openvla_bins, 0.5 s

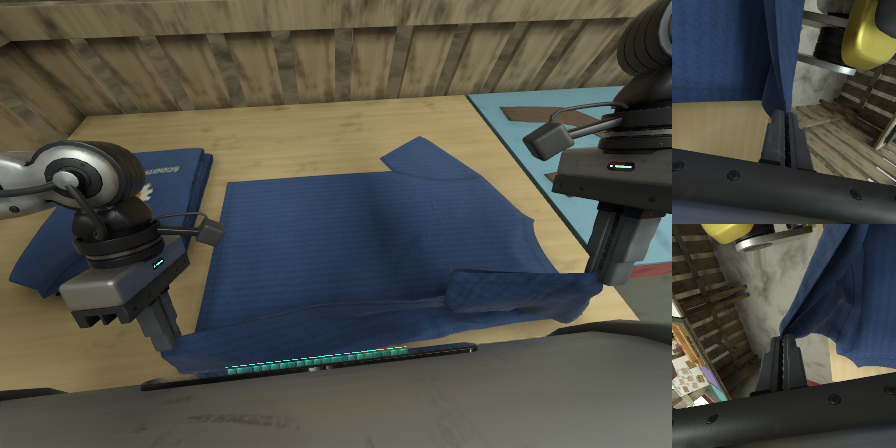R 282 48 233, 7 94 32, -9 -32 94, 2. L -220 147 291, 6 93 35, 9 34 -93, 2. Base. Head -6 57. Camera 1212, 0 -54 -84

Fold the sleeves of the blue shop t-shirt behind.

125 112 155 124 129 128 0 128 124 138 126 128 128 0 128 128 128 128 128
